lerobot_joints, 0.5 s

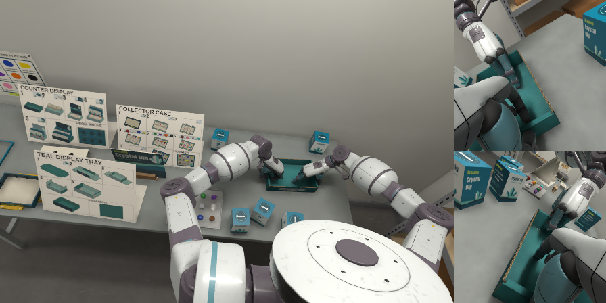R joints 69 47 -83 73 114 -60 -82, 665 -263 19, -2 0 -100, -5 100 0, 83, tips 21 -14 152, 22 125 154, 9 54 94. L joints 60 20 -67 77 74 -68 -39, 655 -58 30, -6 14 -99, -6 99 14, 4, tips 24 -41 133, 27 -75 133, 9 -56 79. Torso joints 559. Base. Camera -90 224 1269, 58 -4 -81, 6 -99 9
{"right_j1.pos": 69.1, "right_j2.pos": 47.1, "right_j3.pos": -82.8, "right_j4.pos": 73.4, "right_j5.pos": 113.8, "right_j6.pos": -60.3, "right_j7.pos": -81.9, "right_grip.pos": 70, "right_thumb_x.pos": 21.2, "right_thumb_y.pos": -13.7, "right_thumb_z.pos": 151.7, "right_index_x.pos": 22.0, "right_index_y.pos": 125.3, "right_index_z.pos": 153.8, "right_middle_x.pos": 8.6, "right_middle_y.pos": 54.0, "right_middle_z.pos": 93.5, "left_j1.pos": 60.4, "left_j2.pos": 20.3, "left_j3.pos": -66.7, "left_j4.pos": 77.5, "left_j5.pos": 73.8, "left_j6.pos": -67.5, "left_j7.pos": -39.4, "left_grip.pos": 4, "left_thumb_x.pos": 24.2, "left_thumb_y.pos": -40.9, "left_thumb_z.pos": 132.6, "left_index_x.pos": 27.2, "left_index_y.pos": -75.3, "left_index_z.pos": 133.2, "left_middle_x.pos": 9.0, "left_middle_y.pos": -56.0, "left_middle_z.pos": 79.1, "t1.pos": 558.7, "forward.pos": 0.0, "left.pos": 0.0, "turn_left.pos": 0.0}

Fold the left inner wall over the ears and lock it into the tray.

{"right_j1.pos": 70.3, "right_j2.pos": 46.2, "right_j3.pos": -85.7, "right_j4.pos": 73.7, "right_j5.pos": 108.8, "right_j6.pos": -59.2, "right_j7.pos": -77.9, "right_grip.pos": 57, "right_thumb_x.pos": 21.1, "right_thumb_y.pos": -13.6, "right_thumb_z.pos": 151.7, "right_index_x.pos": 23.4, "right_index_y.pos": 112.8, "right_index_z.pos": 156.4, "right_middle_x.pos": 8.6, "right_middle_y.pos": 54.0, "right_middle_z.pos": 93.4, "left_j1.pos": 55.3, "left_j2.pos": 23.1, "left_j3.pos": -59.9, "left_j4.pos": 78.5, "left_j5.pos": 82.8, "left_j6.pos": -61.4, "left_j7.pos": -49.7, "left_grip.pos": 0, "left_thumb_x.pos": 27.2, "left_thumb_y.pos": -59.7, "left_thumb_z.pos": 123.0, "left_index_x.pos": 30.4, "left_index_y.pos": -58.0, "left_index_z.pos": 124.7, "left_middle_x.pos": 9.0, "left_middle_y.pos": -56.0, "left_middle_z.pos": 78.1, "t1.pos": 557.2, "forward.pos": 0.0, "left.pos": 0.1, "turn_left.pos": 0.0}
